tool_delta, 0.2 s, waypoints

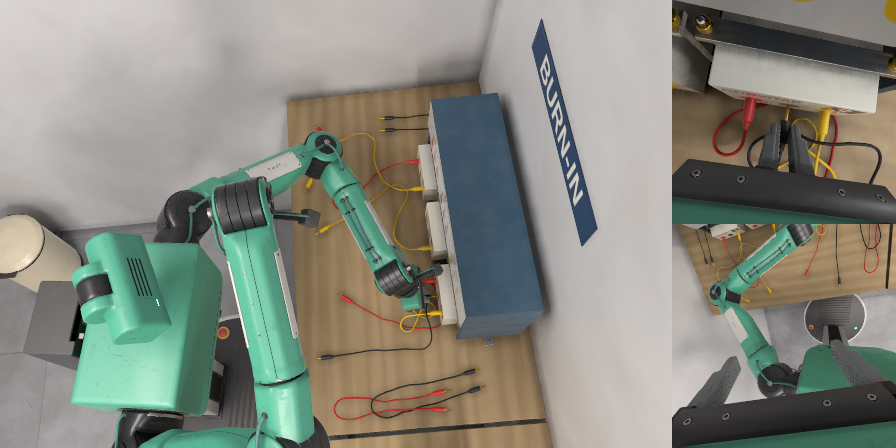R -194 961 403, -2 97 26, 6 26 -96, 110. L 120 1569 439, 42 91 2, 7 -1 -100, 11. Base. Camera 1611, -7 92 39, 100 8 0

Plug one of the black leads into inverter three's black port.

R500500500 L511501504500501500489 B500500500
